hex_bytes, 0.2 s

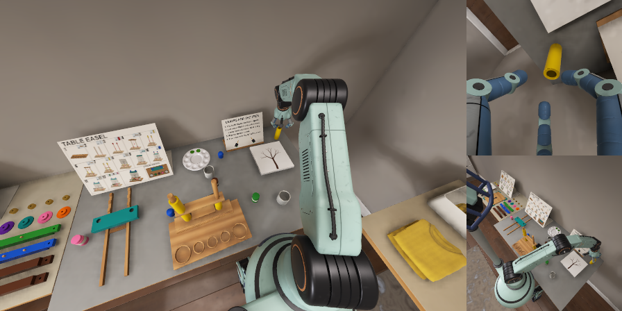R 291 623 714, 24 94 24, -72 0 70, 50, tips 0 -33 147, 28 17 146, -28 17 146. Base. Head -17 53. Camera 1563, 0 80 61, 100 0 0

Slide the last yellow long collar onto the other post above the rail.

800800800800800800A628008008008008008008008008009207217FB800800
